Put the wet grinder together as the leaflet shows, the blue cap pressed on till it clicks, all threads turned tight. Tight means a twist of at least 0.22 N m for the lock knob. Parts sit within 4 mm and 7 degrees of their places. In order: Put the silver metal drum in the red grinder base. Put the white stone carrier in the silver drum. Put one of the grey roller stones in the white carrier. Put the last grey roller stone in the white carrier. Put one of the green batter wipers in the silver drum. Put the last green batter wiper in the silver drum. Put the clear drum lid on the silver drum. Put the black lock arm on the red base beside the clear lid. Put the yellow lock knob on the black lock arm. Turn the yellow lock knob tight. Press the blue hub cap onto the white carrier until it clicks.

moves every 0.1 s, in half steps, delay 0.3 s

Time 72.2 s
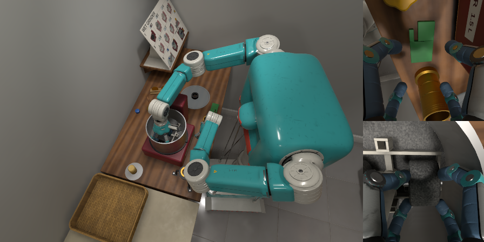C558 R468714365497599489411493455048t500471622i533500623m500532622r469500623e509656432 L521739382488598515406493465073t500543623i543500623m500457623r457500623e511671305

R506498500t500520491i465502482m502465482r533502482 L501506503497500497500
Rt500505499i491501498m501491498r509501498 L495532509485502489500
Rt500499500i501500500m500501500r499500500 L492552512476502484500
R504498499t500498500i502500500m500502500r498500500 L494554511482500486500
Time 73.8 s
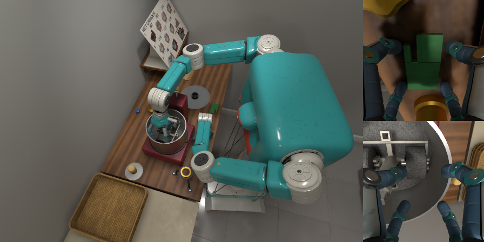C558 R468691363485597483411480460060t500464623i537500623m500537623r464500623e507646437 L519756384499600500406499467073t500543623i543500623m500457623r457500623e517677316

R565422557494528500500
R571428559487526489500 Lr498500500
R572428557477524480500
R567430552461518470500
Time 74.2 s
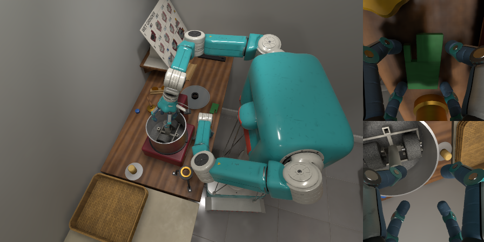C558 R478671372471594482408468480060t500464623i537500623m500537623r463500623e509637450 L519756384499600500406499467073t500543623i543500623m500457623r457500623e517678316

R556434541448510466500 Lm500497500
R543444531443504469500
R532454523445500474500
R523464518454498479500
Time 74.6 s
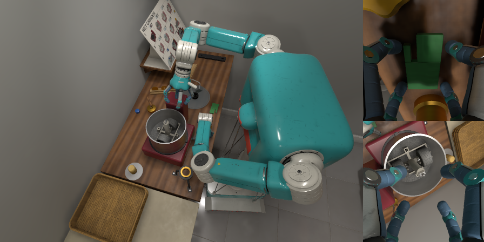C558 R492656382485590459401483500060t500464623i537500623m500537623r463500623e515638467 L519756384499600500406499467073t500543623i543500623m500457623r456500623e517678316

R515476511467498485500 Lm500497501
R507488504484500492500
hold
R503496499
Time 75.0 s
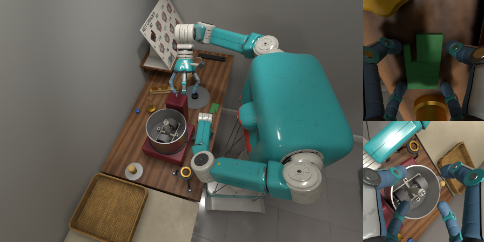C558 R498648385498572431400500503060t500464623i537500623m500537623r463500623e522648478 L519756384499600500406499467074t500543623i543500623m500457623r456500623e517678316

hold
R501502496 L503500499t500494500i494500500m500505500r505500500
R501512485 Lt500488500i488500500m500512500r512500500
R500522475 Lt500488500i488500500m500512500r512500500
R499524470 Lt500497500i499500500m500512500r512500500
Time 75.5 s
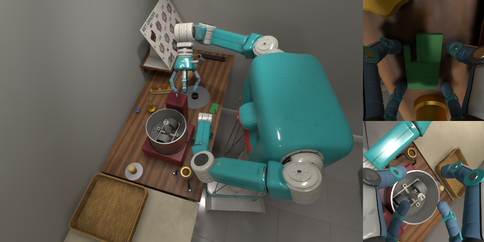C558 R498648385499571430400501503060t500464623i537500623m500537623r463500623e523649478 L520756384499600500406499467070t500541623i541500623m500457623r457500623e517678316

R500522475 Lt500497499i494500499m500505499r503500499
R502512486 L499500497499502502500t500491497i486500497m500512497r510500497
Lt500485496i479500494m500519495r517500495
Li479500494m500519495r518500495
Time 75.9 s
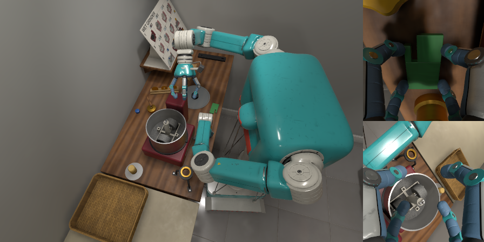C558 R498654379499571430400501503060t500464623i537500623m500537623r463500623e521652475 L520756384499600500406499467063t500537623i539500623m500461624r463500624e517678316

hold
Lm501518495
R500498500 Li481500495m501518496
Lm501518496
L501494498
L501476498502498501500
